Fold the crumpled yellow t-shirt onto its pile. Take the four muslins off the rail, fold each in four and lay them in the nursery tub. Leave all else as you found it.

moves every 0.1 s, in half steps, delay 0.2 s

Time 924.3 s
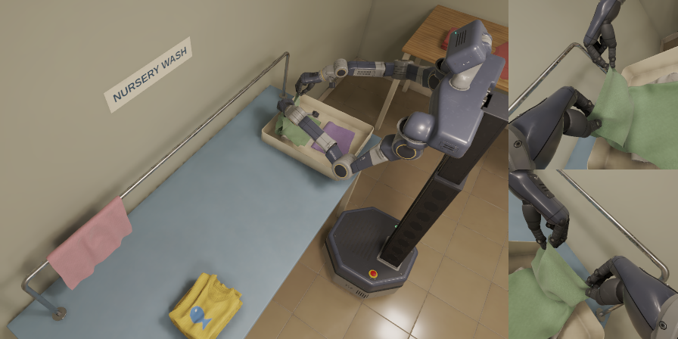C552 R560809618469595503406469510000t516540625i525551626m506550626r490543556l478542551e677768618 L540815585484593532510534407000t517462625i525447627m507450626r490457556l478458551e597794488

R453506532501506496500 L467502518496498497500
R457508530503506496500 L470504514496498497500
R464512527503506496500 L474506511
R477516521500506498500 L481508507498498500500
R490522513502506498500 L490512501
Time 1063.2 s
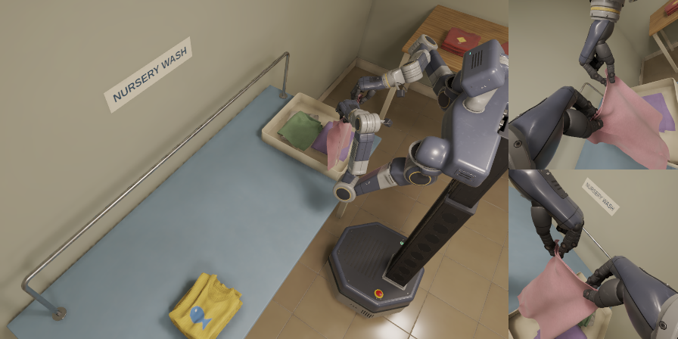C552 R612754543471596505406471515000t519535625i524551626m508548626r490543556l478542551e693730605 L597755520485592536500536407000t519464625i524448626m505453625r490458556l478458551e602791461

B484459500
B486465500
B489471500
B491477500
R497500495 B494483500
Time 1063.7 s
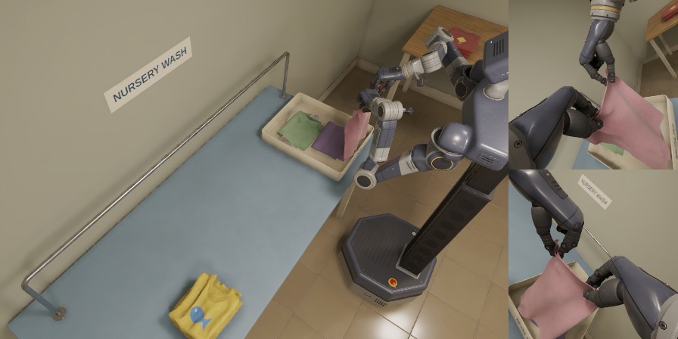C552 R633754557471596504406470515000t519535625i524551626m508548626r490543556l478542551e712730618 L618755534484592536501536407000t519464625i524448626m505453625r490458556l478458551e621791474

B496490500
hold
hold
hold
hold
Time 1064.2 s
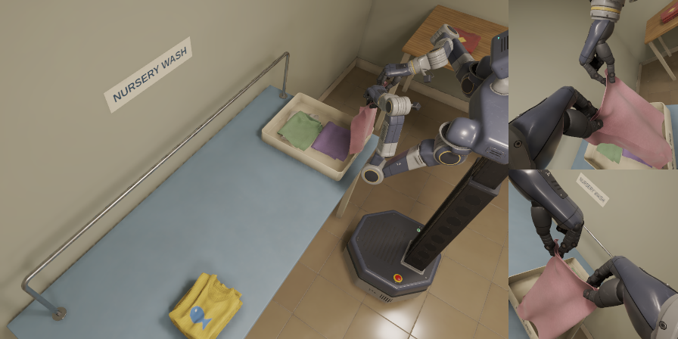C552 R638754561471596505406471515000t519535625i524551626m508548626r490543556l478542551e716730621 L623755538485592536501536407000t519464625i524448626m505453625r490458556l478458551e625791477

hold
hold
hold
hold
hold
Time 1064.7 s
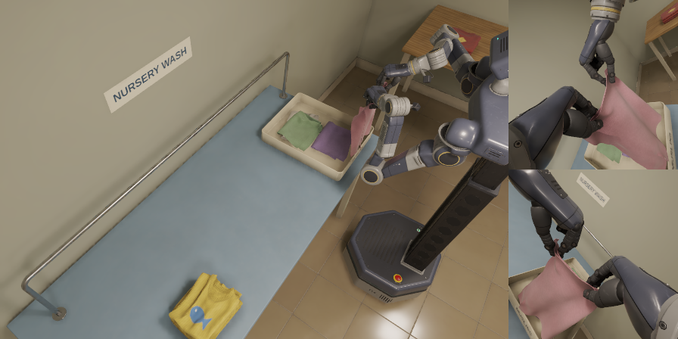C552 R638754561471596505406471515000t519535625i524551626m508548626r490543556l478542551e716730621 L623755537485592536501537407000t519464625i524448626m505453625r490458556l478458551e625791477

hold
hold
hold
hold
hold
